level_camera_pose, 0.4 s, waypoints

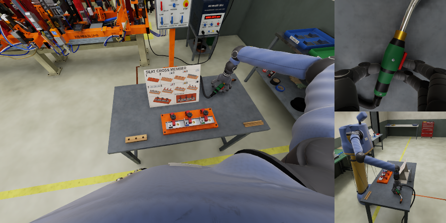R 463 829 746, 2 100 4, 86 0 -51, 36, tips 0 -33 159, 15 36 162, -15 17 161. Base. Head -8 58. Camera 843, 0 85 52, 100 1 0
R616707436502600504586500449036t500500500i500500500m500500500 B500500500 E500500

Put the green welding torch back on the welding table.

R616708436501600503586501449022t500515492i500489496m500487493
